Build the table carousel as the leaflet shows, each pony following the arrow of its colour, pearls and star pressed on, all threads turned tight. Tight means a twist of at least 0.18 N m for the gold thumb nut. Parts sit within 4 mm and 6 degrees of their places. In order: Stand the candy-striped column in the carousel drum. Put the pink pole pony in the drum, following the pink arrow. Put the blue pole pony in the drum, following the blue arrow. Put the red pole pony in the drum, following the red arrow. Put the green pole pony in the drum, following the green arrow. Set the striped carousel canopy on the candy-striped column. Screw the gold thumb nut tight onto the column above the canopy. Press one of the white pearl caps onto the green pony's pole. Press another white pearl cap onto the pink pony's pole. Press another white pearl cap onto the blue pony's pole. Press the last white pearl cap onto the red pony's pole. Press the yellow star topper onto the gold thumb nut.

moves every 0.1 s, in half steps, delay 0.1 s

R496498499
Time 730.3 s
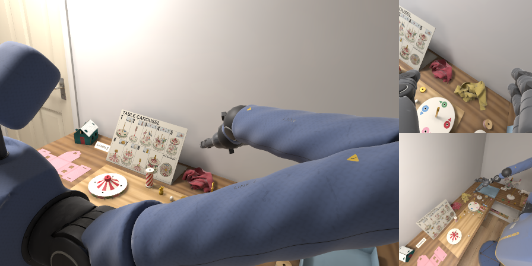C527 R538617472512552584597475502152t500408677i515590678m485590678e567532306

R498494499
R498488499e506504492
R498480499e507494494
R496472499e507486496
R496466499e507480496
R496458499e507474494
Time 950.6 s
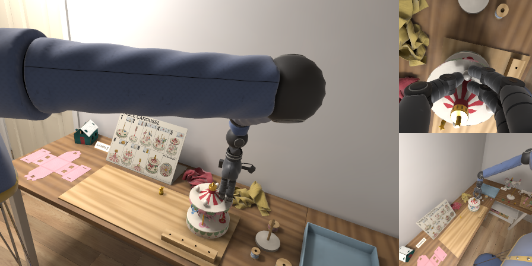C527 R545672466504599513471514405003t500487677i515512679m485513678e540532356

R493492492531500491500i500496499m500495500e500522408
R494498493521500494500t500505498i500495498m500497499e498520436
R496496499513500496500t500506497i500494498m500495498
R496498501t500508496i500493497m500494497
Rt500509496i500493497m500494497
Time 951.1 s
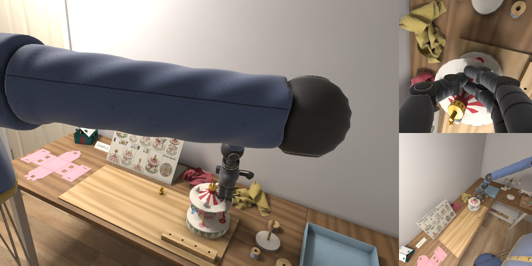C527 R544671465510594533473534410000t500493676i515506678m485507677e540535342

Rt500504499i500497499m500498500
Rt500501500i500499500m500500501
Rt500501500i500499500
Rt500499500i500500499m500501500
Ri500500499m500500499
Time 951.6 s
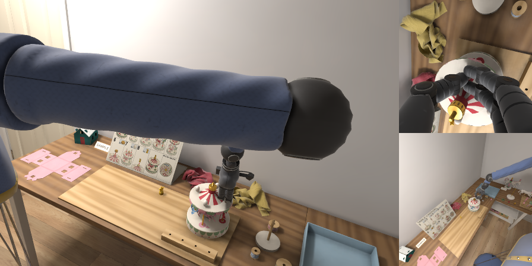C527 R545671465510594533473535410000t500493676i515506678m485507678e539535341

Rt500501500
Rt500502500i500498500m500499500
Rt500502499m500498500
R498502499t500501499i500499500m500499500
R498510501t500500499
R498516501
R498520499t500505498i500495498m500497498
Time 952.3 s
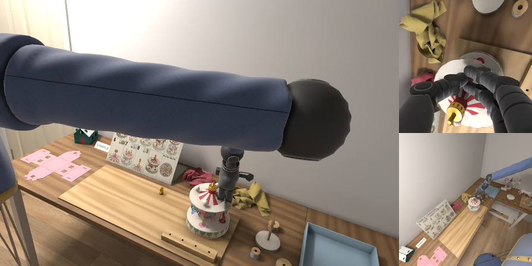C527 R545672465510594533473535410000t500493676i515506678m485507678e539536342

R497526497m500497499
R497530497
R496532495
Rt500504500
hold
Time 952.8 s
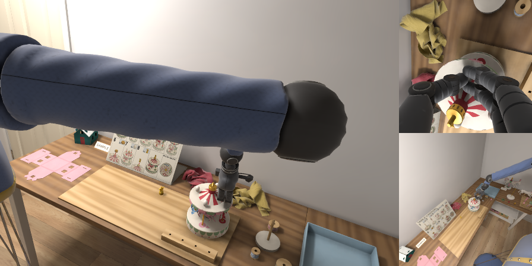C527 R545673465511593534473536411000t500493675i515504677m485506677e540537342

hold
R496514493
R496498493495500504500t500501500i500501500m500502500
R497488497492500507500t500492502i500510501m500509501
R496482501485500513500t500485501i500517501m500515501
R496482507475498522500t500484501i500516501m500514501
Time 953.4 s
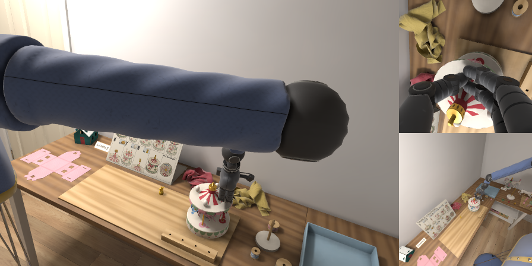C527 R545672465508595532472533410000t500491676i515507677m485508677e540536343

R498486513466496531500e502478612
R498492515461496537500e496484639
R500498515461496537500t500499500e488494650
R502502512462496534500e479512654
R501504510466496531500e471522655
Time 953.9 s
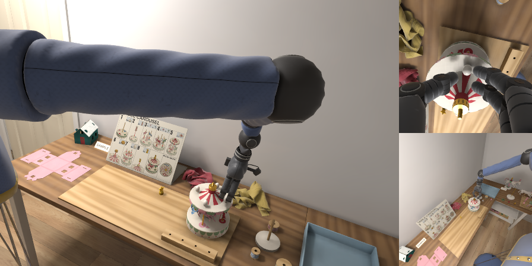C527 R545671467478598501472495404024t500476677i515522678m485522678e538533377

R500504506474498525500
R497510503484498515500
R496514499492500507500
R498518499t500504500i500495500m500495500
R497514497t500505500i500494500m500494500
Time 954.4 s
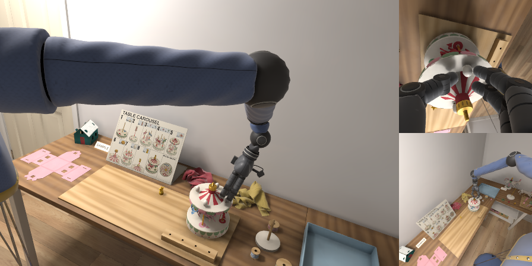C527 R544674468463592485476475406024t500476677i515522678m485522678e534537394

Rt500505500i500494500m500494500
R496502499t500504500i500499499m500494499
Rt500504501m500494500
Rt500503501m500494500
Rt500503501m500495500
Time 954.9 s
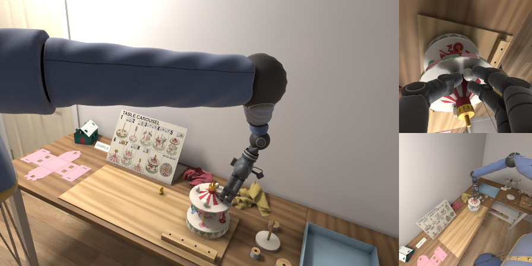C527 R545676468463592485475475406010t500484676i515521679m485514678e534538395

Rt500504501m500495500
Rt500504501
Rt500501499i500497499m500499499
R497498497i500495499m500499499
R497488497
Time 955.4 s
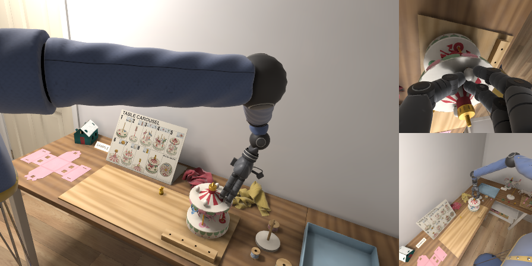C527 R545676468463592485475475406003t500489677i515522679m485507678e534538395

R498478499t500503499i500494499m500498500
R496472501t500504499i500496499
R496474499
R496482499
hold
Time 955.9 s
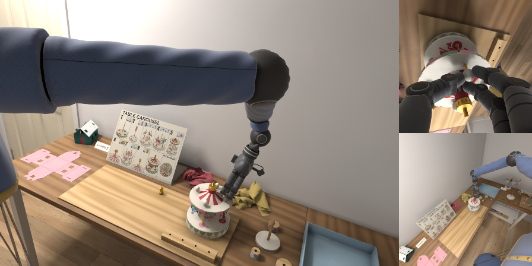C527 R545672468463592485475475407002t500488676i515520679m485506678e534535394

hold
hold
R498502501
R499508498
R498514499
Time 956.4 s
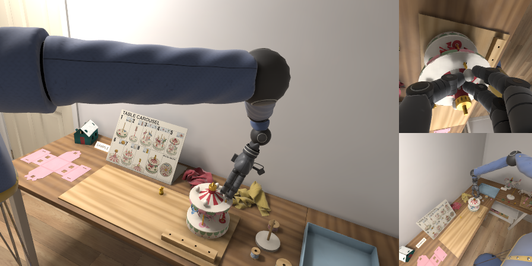C527 R545671468463592485475474407002t500488676i515520679m485505678e534535394

R498514499
R496514499
R496512499
R496506499
hold
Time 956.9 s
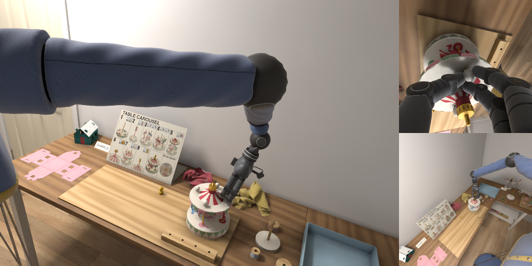C527 R545676468463592485475474407002t500488676i515520679m485505678e534538395

hold
hold
R498498499t500501500i500498500
Rt500499500i500501500
Rt500498500i500502500m500502500
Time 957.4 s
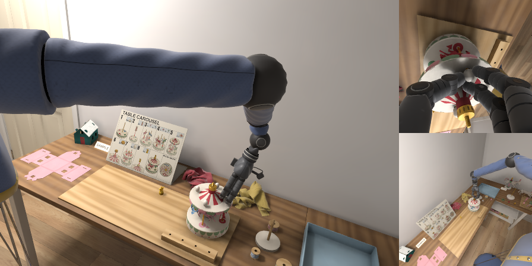C527 R545676468463592485475474407002t500489676i515521679m485505678e534538395

Rt500497500i500503500m500504500
Rt500495500i500503500m500505500
Rt500489500i500506499m500513500
Rt500488501i500503500
Rt500488501i500499499m500509500
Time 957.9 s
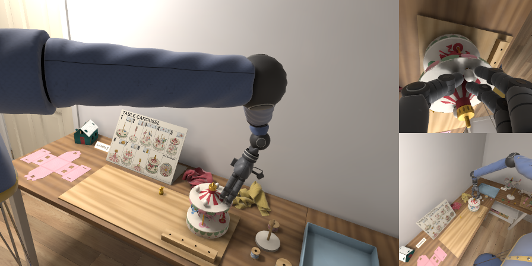C527 R545676468463592485475474407017t500482675i515527678m485516677e534538395

Rt500490502i500496500m500504501
Ri500495499
R496492499501500498500t500493503i500496500
R496480499503500497500t500491503i500499500m500499500
R496476495511500488500t500502501i500495500m500494500
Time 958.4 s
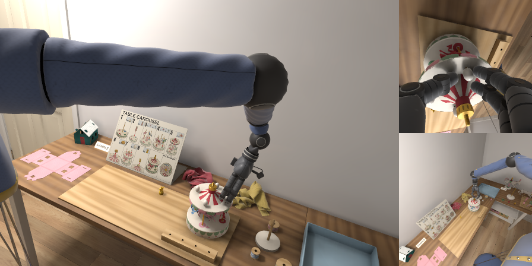C527 R545674468464592486475476406026t500472677i515522678m485520678e534537393

R494480493522502477500t500507499i500495500
R492484488533504469500i500495500m500494500
R492486488538504466500t500506500i500495500m500494500
R492490488539504463500t500505500i500495500m500494500
R491492490540504461500t500505500i500495500m500494500e506506367
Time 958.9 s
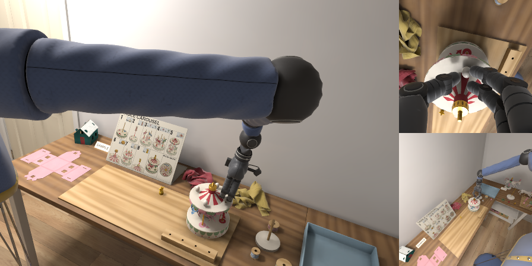C527 R545671466487599509471505404011t500480677i515515678m485512678e539533367

R491494490536504466500t500506500i500495500m500495500
R491496492528504475500t500505500i500495500
R494496495518502484500t500505500i500495500
Rt500506500
Rt500504499i500498499m500497499
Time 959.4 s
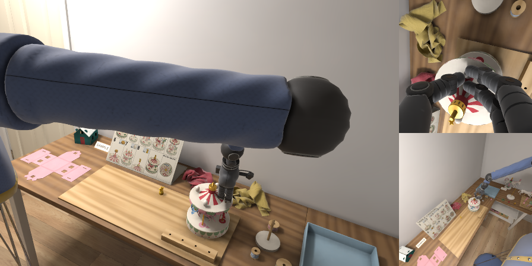C527 R544670465510594532473534410000t500488677i515508678m485507678e540535343

Rt500508496i500494497m500494497
Rt500508496i500493497m500493497
Rt500510495i500491497m500492496
R498500499t500504498i500497499m500497498
R498508499t500499500i500500501m500500499
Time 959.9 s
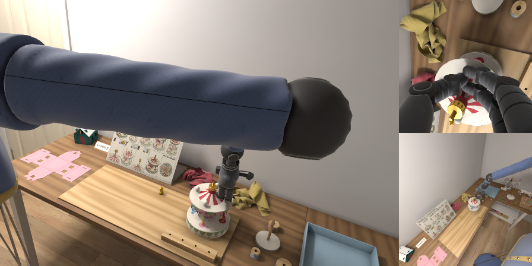C527 R544671465510594532473534410000t500493675i515504677m485504677e539535342

R498516501t500500501m500501500
R498518501t500501500m500496500
R498524499t500503499i500498498m500494499
R497530497i500497498m500494499
R497534497t500502500i500498499
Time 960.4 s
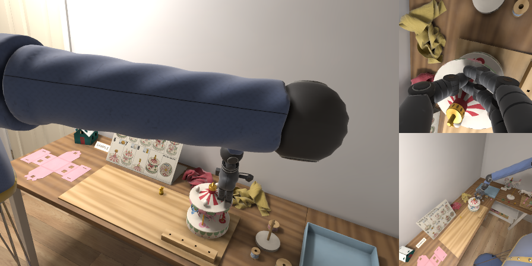C527 R545673465511594533473535410000t500493674i515505677m485504678e540537342

hold
hold
hold
R496514493t500500502i500500499m500499499
R496498493497500503500t500493503i500507501m500507500
R497488497492500507500t500486503i500515501m500516500e503486516
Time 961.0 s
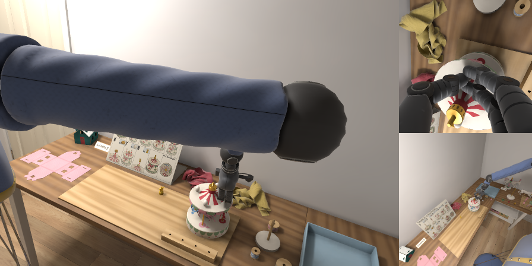C527 R545673465511594533473535410000t500493674i515505677m485503678e540537342

R496482501485498513500t500484502i500516501m500518500
R497482509475498522500t500486501
R497486511467496531500t500494500
R500492515463496536500
R502498514461496537500t500501500
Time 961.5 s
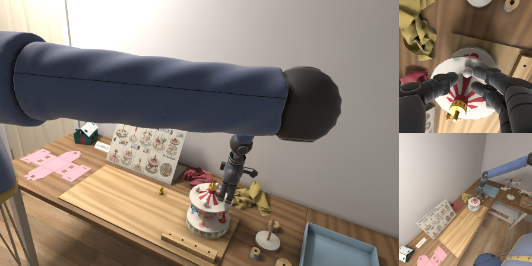C527 R544671466492599515471512405024t500475676i515522678m485522678e540533361

R502502512460496535500
R499504511464496532500e469518662
R498506507474498525500e472522629
R497508503484500515500
R498514499492500507500
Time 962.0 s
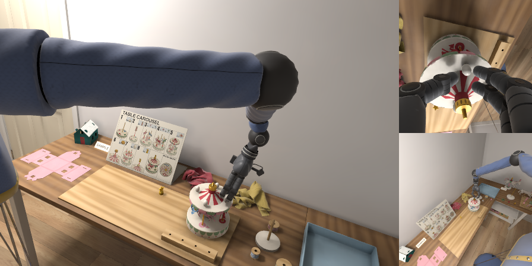C527 R545672468466593488475479406023t500476676i515522678m485522678e535535389

R498520499t500503500i500496500m500497500
Rt500504500i500495500m500496500
R496504499t500504500
Rt500503501i500501500m500496501
Rt500503501i500501500m500496501
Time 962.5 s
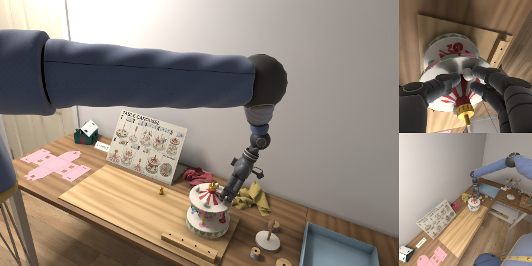C527 R545676468463592485475475406016t500481676i515520678m485519678e534538395

Rt500503501m500495500
Rt500504500m500494499
Rt500504500m500494499
Rt500504500m500495500
Rt500501500m500496500
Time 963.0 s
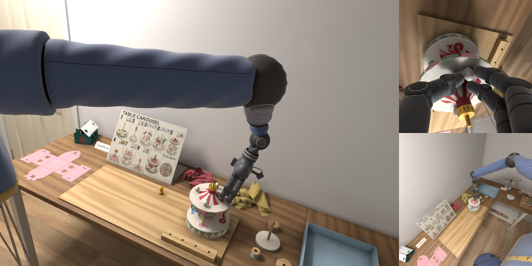C527 R545676468463592485475475406007t500487676i515522679m485512678e534538395

Ri500498499m500501500
Rt500501499i500496498m500500499
R498496499
R498488499t500502499i500496499
R498478499i500497500
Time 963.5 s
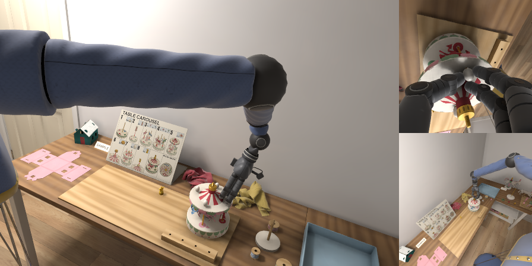C527 R545676468463592485475474406005t500488676i515521678m485509677e534538395

R496470499
R496472499
hold
R496492501
hold
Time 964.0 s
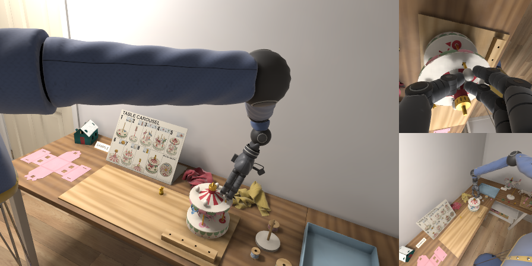C527 R545671468463592485475475406005t500488676i515521679m485509677e534535393

hold
R498506499
R498516499500502500500i500497499m500499500
R498522499500504500500t500503499
R498520499t500502499
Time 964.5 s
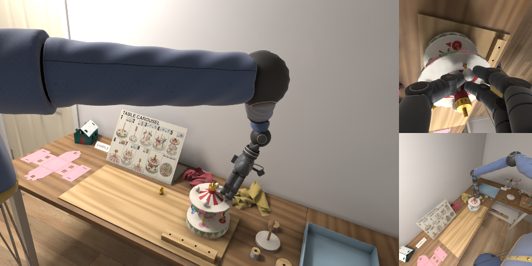C527 R545673468463592485475474407005t500488676i515521678m485509677e534537394

R496512499499502498500t500501500i500499500m500501500
Rt500499500i500501500
Rt500497500i500502500m500503500
Rt500496500i500503500m500504500
Rt500495500i500504500m500505500
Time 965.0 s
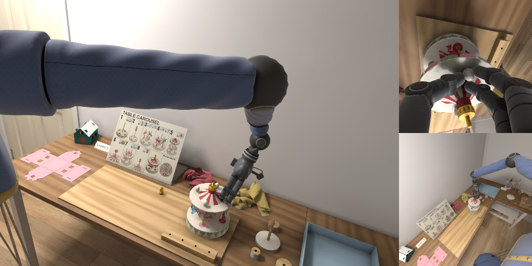C527 R545676468463592485473474407006t500487676i515523679m485510677e534539394

Rt500489501i500505500m500510501
Rt500488501i500501500m500509501
Rt500488502i500497500m500507501
Rt500489502i500496499
R498496499t500490502
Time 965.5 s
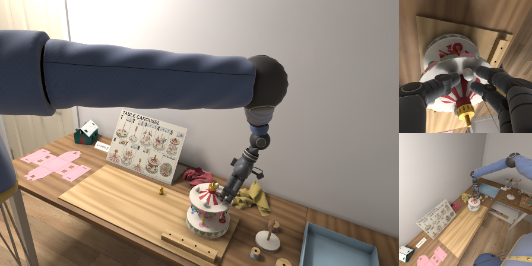C527 R545676468463592485473474407022t500479675i515526679m485521678e534539394

R498480501m500501500
R496458501t500490502i500502500m500504500
R490428503502496499500t500497501
R483408507506492498500t500503500e502446485
R466400519510484497500t500505499e499436490
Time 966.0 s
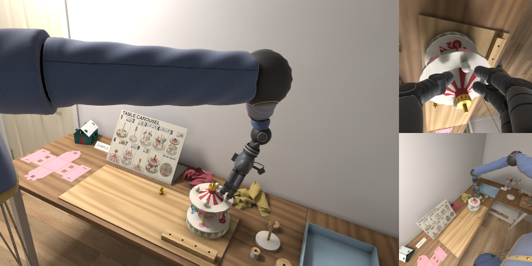C527 R544668468463592486474475407034t500467677i515524678m485524678e535534391

R445408531511474495500t500504499
R423440548515468493500
R408476561517464493500
R401510565516460491500
R401530565516458489500
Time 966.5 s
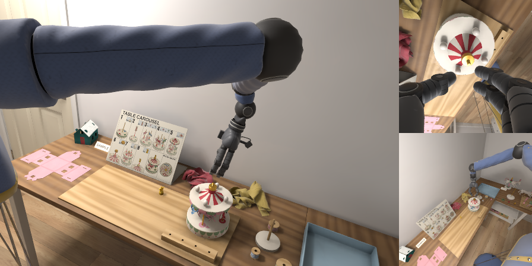C527 R529650478472595489496488401031t500472676i515525678m485526678e534520389

R405546560516458489500
R406552557516456489500e481520562
R408560555516456489500e477522570
R411564552515458487500e472526573
R415568552513458488500
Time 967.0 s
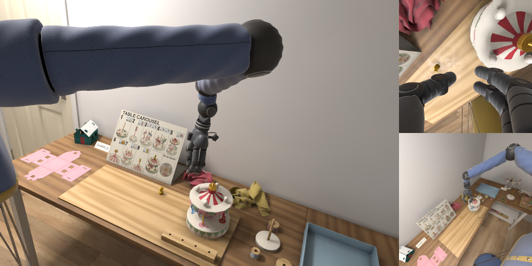C527 R505663494485599493535499406030t500472676i515525678m485526678e529523406

R419572549511460486500
R423574548509464487500
R423580548507468489500
R429580542504478493500
R440578537505488494500
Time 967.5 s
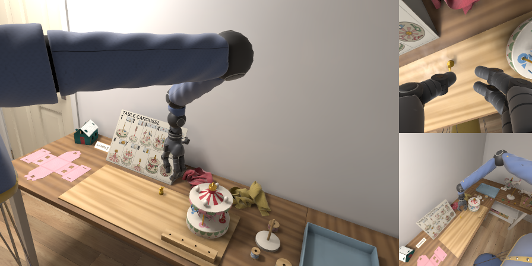C527 R484683508498600498565500424030t500472676i515525678m485526678e519533428

R457564525503494497500e474564533
R477544513e492568507
R489520505
hold
R498494501
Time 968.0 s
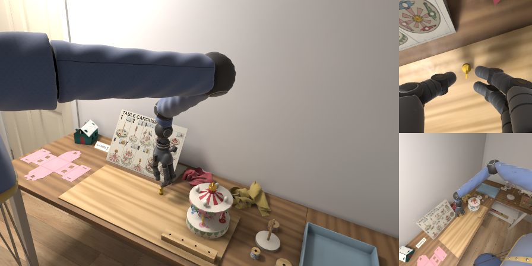C527 R475698514500600500570500428030t500472676i515525678m485526678e513547436

hold
R498502499
R498520499
R497540497
R497548497
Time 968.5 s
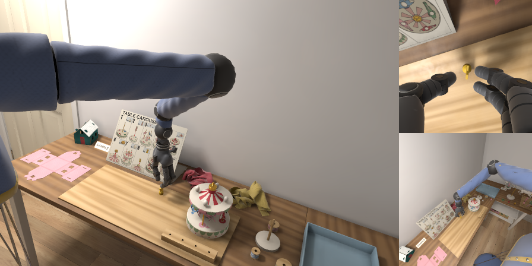C527 R475701514500600500570500428030t500472676i515525678m485526678e513551436

R497548497
R498540499
R498530499
R498516501
hold
